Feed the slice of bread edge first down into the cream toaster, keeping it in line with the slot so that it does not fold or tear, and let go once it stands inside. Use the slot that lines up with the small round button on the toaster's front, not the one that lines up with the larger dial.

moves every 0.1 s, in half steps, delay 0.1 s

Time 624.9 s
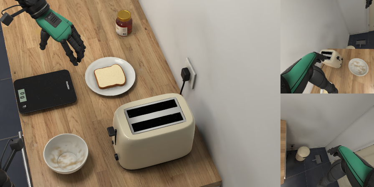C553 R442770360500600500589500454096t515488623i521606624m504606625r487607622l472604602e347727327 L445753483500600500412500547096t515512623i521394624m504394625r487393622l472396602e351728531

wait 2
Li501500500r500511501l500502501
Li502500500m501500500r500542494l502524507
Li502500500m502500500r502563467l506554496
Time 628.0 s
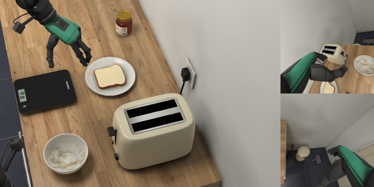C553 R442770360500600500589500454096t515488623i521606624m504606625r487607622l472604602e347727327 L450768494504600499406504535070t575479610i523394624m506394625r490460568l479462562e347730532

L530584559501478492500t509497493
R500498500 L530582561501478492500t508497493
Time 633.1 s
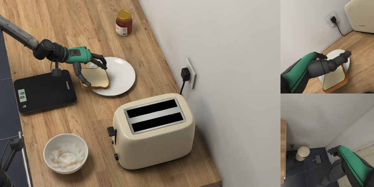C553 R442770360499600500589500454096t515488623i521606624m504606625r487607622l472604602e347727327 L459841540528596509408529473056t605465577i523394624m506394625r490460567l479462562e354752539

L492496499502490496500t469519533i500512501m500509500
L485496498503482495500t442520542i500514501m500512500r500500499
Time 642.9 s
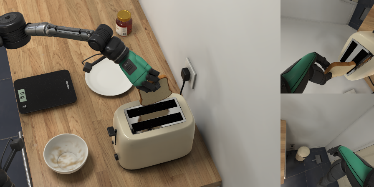C553 R442770360499600500589500454096t515488623i521606624m504606625r487607622l472604602e347727327 L515778476565571527462500592008t515466624i524444625m506444625r490459565l478460559e402765519

hold
L495502494
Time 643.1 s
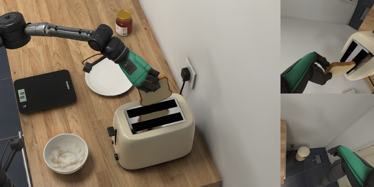C553 R442770360499600500589500454096t515488623i521606624m504606625r487607622l472604602e347727327 L515778476565571527462500592008t515466624i524444625m506444625r490459565l478460559e402765519

L488502489
L485504486
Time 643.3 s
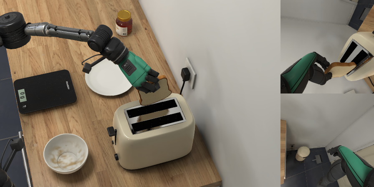C553 R442770360499600500589500454096t515488623i521606624m504606625r487607622l472604602e347727327 L514779475565571527462500592008t515466624i524444625m506444625r490459565l478460559e402765519

L487504488
L492514494
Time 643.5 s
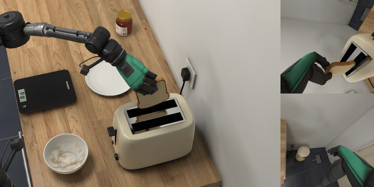C553 R442770360499600500589500454096t515488623i521606624m504606625r487607622l472604602e347727327 L512779473565571527462500592008t515466624i524444625m506444625r490459565l478460559e401765520

L496522498
L500530500
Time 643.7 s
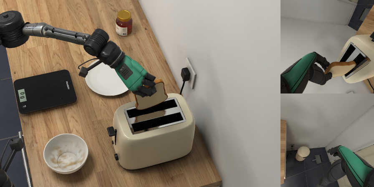C553 R442770360500600500589500454096t515488623i521606624m504606625r487607622l472604602e347727327 L512781473565571527461500592008t515466624i524444625m506444625r490459565l478460559e400765521

L500534500
L499538498
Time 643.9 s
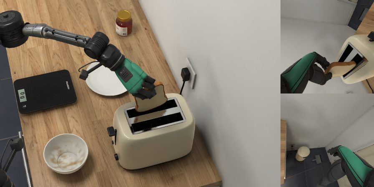C553 R442770360499600500589500454096t515488623i521606624m504606625r487607622l472604602e347727327 L512784473565571527461500592008t515466624i524444625m506444625r490459565l478460559e400766521

L500540497500502500500
L500542497
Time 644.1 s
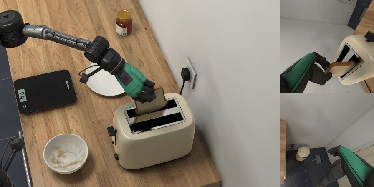C553 R442770360499600500589500454096t515488623i521606624m504606625r487607622l472604602e347727327 L512789473565571527462500592008t515466624i524444625m506444625r490459565l478460559e399766522

L502542499
L500536497
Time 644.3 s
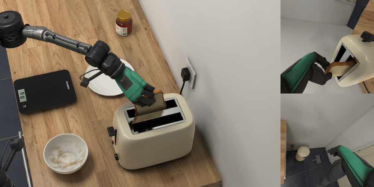C553 R442770360499600500589500454096t515488623i521606624m504606625r487607622l472604602e347727327 L512794473565571527462500593008t515466624i524444625m506444625r490459565l478460559e399767522

L500528497
L500520497
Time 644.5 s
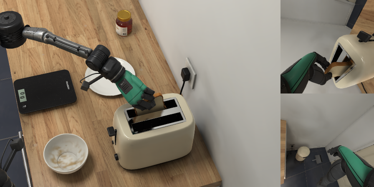C553 R442770360499600500589500454096t515488623i521606624m504606625r487607622l472604602e347727327 L512797472565571527462500593008t515466624i524444625m506444625r490459565l478460559e399767522

L499514498
L500506497
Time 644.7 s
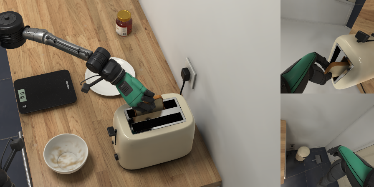C553 R442770360499600500589500454096t515488623i521606624m504606625r487607622l472604602e347727327 L512800472565571527462500593008t515466624i524444625m506444625r490459565l478460559e399768522

L502502493
hold
